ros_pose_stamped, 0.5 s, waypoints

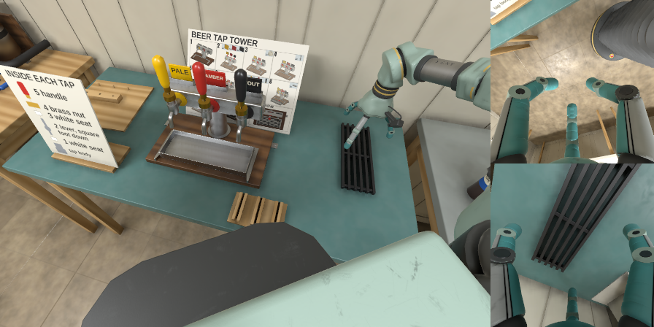R 474 -554 98, 0 0 -100, 54 84 0, 142, tips 0 -88 143, 76 44 143, -76 44 143. L 376 358 390, 0 0 -100, -47 -88 0, 50, tips 0 33 147, 28 -17 146, -28 -17 147. Base. Head -19 54. Camera 94 -24 655, 55 -19 -81, -33 -95 0
right_pose: {position: {x: 0.4742, y: -0.5543, z: 0.0979}, orientation: {x: 0.279, y: 0.960, z: 0.000, w: 0.000}}
right_gripper: {position: 0.1421}
right_thumb: {thumb_x: 0.0000, thumb_y: -0.0878, thumb_z: 0.1434}
right_index: {index_x: 0.0760, index_y: 0.0441, index_z: 0.1433}
right_middle: {middle_x: -0.0760, middle_y: 0.0442, middle_z: 0.1430}
left_pose: {position: {x: 0.3759, y: 0.3575, z: 0.3900}, orientation: {x: 0.970, y: -0.242, z: -0.001, w: 0.002}}
left_gripper: {position: 0.0498}
left_thumb: {thumb_x: 0.0000, thumb_y: 0.0330, thumb_z: 0.1468}
left_index: {index_x: 0.0282, index_y: -0.0167, index_z: 0.1463}
left_middle: {middle_x: -0.0282, middle_y: -0.0167, middle_z: 0.1465}
base: {forward: 0.0000, left: 0.0000, turn_left: 0.000}
head: {pan: -0.332, tilt: 0.945}

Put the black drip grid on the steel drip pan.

right_pose: {position: {x: 0.4746, y: -0.5471, z: 0.0177}, orientation: {x: 0.280, y: 0.960, z: 0.000, w: 0.000}}
right_thumb: {thumb_x: 0.0000, thumb_y: -0.0877, thumb_z: 0.1435}
right_index: {index_x: 0.0762, index_y: 0.0444, index_z: 0.1431}
right_middle: {middle_x: -0.0762, middle_y: 0.0444, middle_z: 0.1428}
left_pose: {position: {x: 0.3763, y: 0.3575, z: 0.3899}, orientation: {x: 0.970, y: -0.242, z: -0.001, w: 0.002}}
left_gripper: {position: 0.0495}
left_thumb: {thumb_x: 0.0000, thumb_y: 0.0333, thumb_z: 0.1463}
left_index: {index_x: 0.0283, index_y: -0.0167, index_z: 0.1463}
left_middle: {middle_x: -0.0278, middle_y: -0.0169, middle_z: 0.1462}
base: {forward: 0.0001, left: 0.0000, turn_left: 0.000}
head: {pan: -0.329, tilt: 0.944}
